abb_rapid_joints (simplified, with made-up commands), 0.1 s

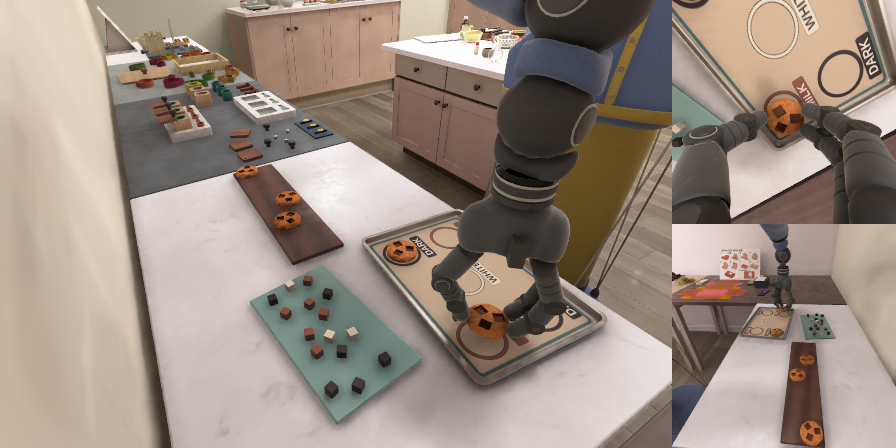R joints 102 11 -112 88 -71 12 50, 795 67 835, -1 0 -100, -46 89 1, 44, tips 0 -34 176, 15 32 178, -15 33 178. Torso joints 619. Camera 1164 145 1219, -60 -55 -58, -66 75 -5
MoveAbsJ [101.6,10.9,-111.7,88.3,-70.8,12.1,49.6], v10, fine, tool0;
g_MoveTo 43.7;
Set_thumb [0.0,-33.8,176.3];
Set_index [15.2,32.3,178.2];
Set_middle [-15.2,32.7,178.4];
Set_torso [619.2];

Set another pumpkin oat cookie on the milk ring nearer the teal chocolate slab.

MoveAbsJ [100.8,10.9,-111.6,88.2,-70.3,11.2,50.5], v80, fine, tool0;
g_MoveTo 28.8;
Set_thumb [0.0,-25.2,174.8];
Set_index [15.2,26.2,177.1];
Set_middle [-15.2,25.8,177.1];
